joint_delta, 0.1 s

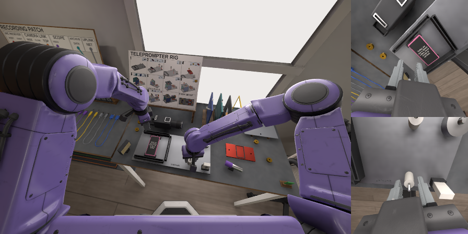R joints 110 19 43 117 -75 -54 99, 370 -79 872, 0 0 -100, 9 -100 0, 37. L joints 134 -12 5 96 19 -45 -47, 520 159 957, -1 1 -100, -90 -43 0, 29. Torso joints 820. Base. Head 0 52. Camera 126 0 1529, 62 0 -78, 0 -100 0

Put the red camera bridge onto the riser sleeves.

R573584513555569446390540 L499499500500500501501500 B500500500
